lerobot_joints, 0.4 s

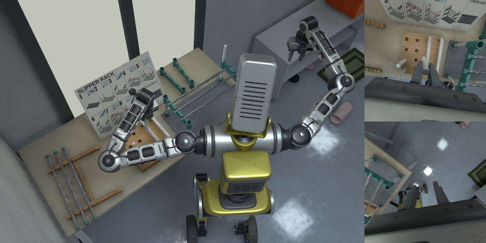R joints 108 49 -87 74 97 -110 30, 500 -330 328, 0 0 -100, -5 -100 0, 40. L joints 115 105 -94 139 91 -103 60, 265 393 236, 17 10 -98, 47 -88 -1, 15. Torso joints 339. Base. Camera -605 269 1573, 53 -3 -85, -5 -100 0
{"right_j1.pos": 108.0, "right_j2.pos": 48.9, "right_j3.pos": -86.8, "right_j4.pos": 73.9, "right_j5.pos": 97.2, "right_j6.pos": -109.5, "right_j7.pos": 29.7, "right_grip.pos": 36, "left_j1.pos": 114.8, "left_j2.pos": 105.5, "left_j3.pos": -93.6, "left_j4.pos": 139.0, "left_j5.pos": 90.7, "left_j6.pos": -103.1, "left_j7.pos": 60.4, "left_grip.pos": 13, "t1.pos": 338.9, "forward.pos": 0.0, "left.pos": 0.0, "turn_left.pos": 0.0}

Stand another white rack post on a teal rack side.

{"right_j1.pos": 108.1, "right_j2.pos": 48.8, "right_j3.pos": -86.7, "right_j4.pos": 73.8, "right_j5.pos": 97.2, "right_j6.pos": -109.6, "right_j7.pos": 29.6, "right_grip.pos": 36, "left_j1.pos": 116.8, "left_j2.pos": 83.0, "left_j3.pos": -87.3, "left_j4.pos": 136.6, "left_j5.pos": 102.8, "left_j6.pos": -104.5, "left_j7.pos": 75.2, "left_grip.pos": 0, "t1.pos": 338.6, "forward.pos": -0.1, "left.pos": 0.0, "turn_left.pos": 0.0}
